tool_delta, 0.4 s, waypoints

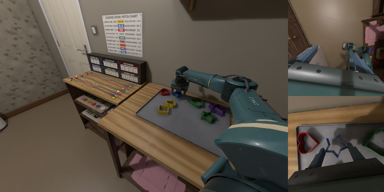R 255 420 675, 14 93 35, 92 1 -39, 71. L -529 178 -62, 0 100 0, 85 0 53, 110. Base. Head -32 33. Camera 473, 0 55 84, 100 0 0

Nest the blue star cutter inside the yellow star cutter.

R493573456502500495490 L500500500 B500500500
